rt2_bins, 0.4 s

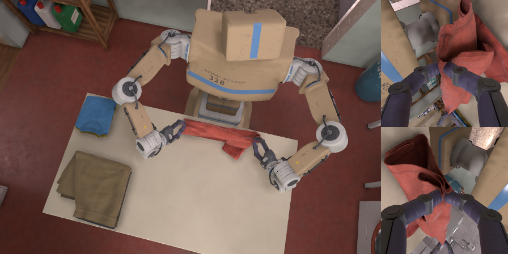R 307 -165 114, -69 47 -55, -63 0 78, 0, tips 0 -9 143, 0 7 143. L 310 168 122, -70 -46 -55, 62 0 -78, 1, tips 0 6 146, 0 -11 148. Base. Camera 625 -63 1263, -27 -6 -96, -23 97 0

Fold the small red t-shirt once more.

0 140 128 116 127 125 128 255 128 128 128 128 128 128 142 128 117 127 123 127 255 128 128 128 128 128 128 128 128 128
